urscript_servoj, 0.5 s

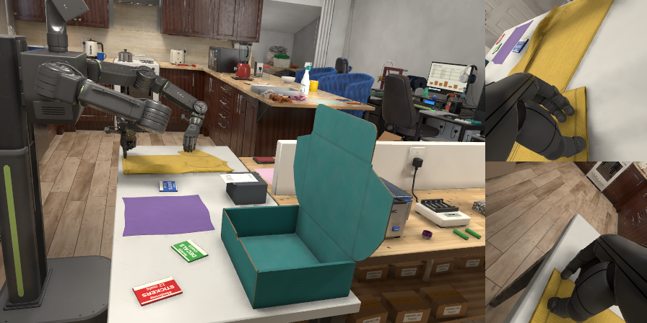R joints 75 12 -110 120 -134 44 -148, 268 121 794, -1 1 -100, 0 100 1, 15, tips 12 20 105, 13 58 105, 5 37 62, -8 34 56, -18 33 50. L joints 86 30 -121 50 -31 75 64, 550 210 794, -2 -3 -100, 46 89 -3, 27, tips 12 -19 105, 18 -59 105, 4 -59 105, -11 -59 102, -23 -60 92. Torso joints 672. Base. Camera 296 -1446 1302, 29 90 -31, 96 -27 9
servoj([1.3056, 0.2169, -1.9179, 2.0861, -2.3357, 0.7737, -2.5849]) # right
rq_move(208) # right
set_thumb([0.012, 0.020, 0.105]) # right
set_index([0.013, 0.058, 0.105]) # right
set_middle([0.005, 0.037, 0.062]) # right
set_ring([-0.008, 0.034, 0.056]) # right
set_little([-0.018, 0.033, 0.050]) # right
servoj([1.4954, 0.5241, -2.1127, 0.8787, -0.5411, 1.3115, 1.1206]) # left
rq_move(170) # left
set_thumb([0.012, -0.019, 0.105]) # left
set_index([0.018, -0.059, 0.105]) # left
set_middle([0.004, -0.059, 0.105]) # left
set_ring([-0.011, -0.059, 0.102]) # left
set_little([-0.023, -0.060, 0.092]) # left
set_torso([0.672])
set_base([0.000, 0.000, 0.0000])

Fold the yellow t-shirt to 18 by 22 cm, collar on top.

servoj([1.3038, 0.2170, -1.9203, 2.0819, -2.3363, 0.7702, -2.5874]) # right
rq_move(232) # right
set_thumb([0.013, 0.029, 0.102]) # right
set_index([0.013, 0.051, 0.103]) # right
set_middle([0.005, 0.036, 0.061]) # right
set_ring([-0.008, 0.034, 0.055]) # right
servoj([1.4871, 0.5171, -2.1128, 0.8684, -0.5413, 1.3140, 1.1150]) # left
rq_move(189) # left
set_thumb([0.013, -0.026, 0.103]) # left
set_index([0.018, -0.055, 0.104]) # left
set_middle([0.004, -0.057, 0.105]) # left
set_ring([-0.011, -0.054, 0.102]) # left
set_little([-0.023, -0.055, 0.092]) # left
set_base([0.000, 0.000, 0.0001])
